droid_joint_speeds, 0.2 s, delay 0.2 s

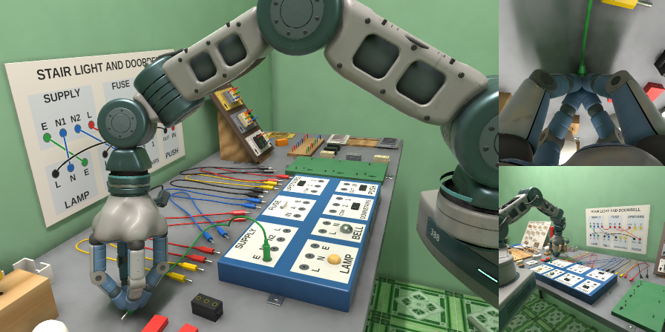R joints -34 62 51 75 -23 52 -117, 660 -44 31, 11 22 -97, -32 93 18, 2, tips 0 -13 159, 13 0 159, 0 9 157, -9 0 157. Torso joints 572. Base. Camera 551 449 396, -16 -93 -33, -98 18 -5

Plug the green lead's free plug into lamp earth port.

[-0.12, 0.23, -0.55, 0.32, 0.00, 0.06, 0.70, 1.00, 0.000, 0.000, 0.000, 0.000, 0.000, 0.000, 0.000, 0.000, 0.000, 0.000, 0.000, 0.000, 0.000, 0.000, 0.000, 0.00]
